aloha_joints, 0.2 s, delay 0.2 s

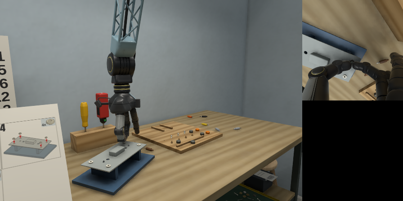R joints 3 72 -11 88 30 26 36, 730 -119 71, -3 4 -100, 34 -94 -5, 1, tips 0 -15 159, 30 111 167, 0 9 160, -30 111 168. Torso joints 801. Camera 296 537 349, 43 -89 -17, -90 -43 -2
[0.054, 1.251, -0.187, 1.537, 0.518, 0.448, 0.626, 0.01, 0.000, -0.015, 0.159, 0.030, 0.111, 0.167, 0.000, 0.009, 0.160, -0.030, 0.111, 0.168, 0.801]

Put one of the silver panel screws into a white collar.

[0.055, 1.251, -0.187, 1.537, 0.519, 0.446, 0.625, 0.02, 0.000, -0.017, 0.159, 0.030, 0.112, 0.167, 0.000, 0.011, 0.160, -0.030, 0.111, 0.167, 0.801]
